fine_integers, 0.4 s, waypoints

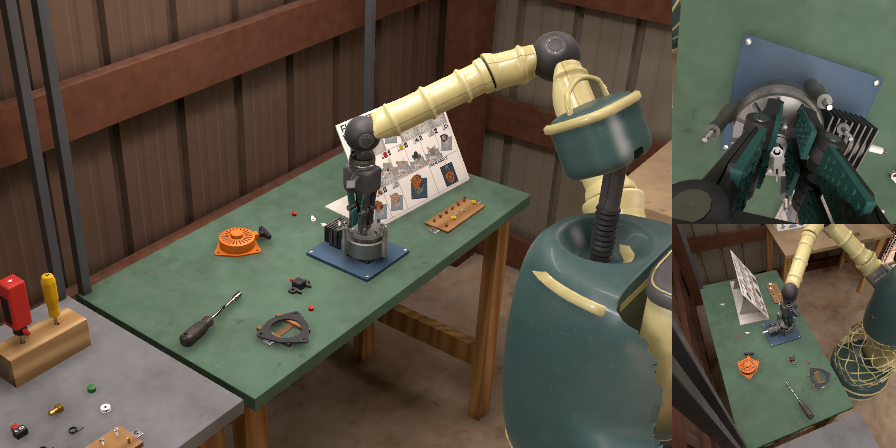R 727 -136 126, 0 0 -100, 100 2 0, 15. Base. Camera -518 1448 1279, 56 -66 -50, -77 -64 0
72690,-13621,12593,22023,22364,-56,1451,0,0,0

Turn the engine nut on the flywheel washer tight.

72268,-13997,12375,21968,22398,-75,1449,-12,1,0
